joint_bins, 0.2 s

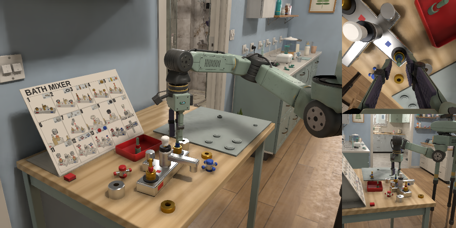R joints 51 101 -77 110 105 -98 -159, 675 43 110, 0 0 -100, 65 -76 0, 31. Torso joints 601. Base. Camera 366 866 495, 35 -87 -34, -93 -38 0

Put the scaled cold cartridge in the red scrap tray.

128 122 123 131 121 131 129 43 128 128 128 128
